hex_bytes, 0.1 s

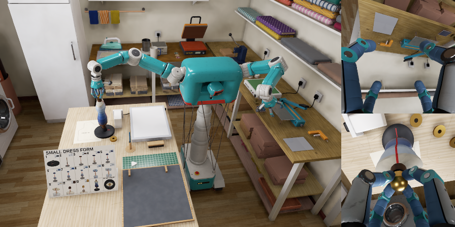R -446 936 1430, -1 100 0, -75 -1 -67, 17, tips 0 -15 122, 17 0 122, 0 16 122, -14 0 122. L 668 882 1274, 55 77 32, -83 44 34, 84, tips 0 48 123, 49 0 123, 0 -49 123, -49 0 123. Base. Camera 1257, 2 60 80, 100 -4 0

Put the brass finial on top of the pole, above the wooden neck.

80E8028008017F9A4BFC28007F38008008008008008007F3800800800800800800800800800546800800800800800800800800800800800800800800800
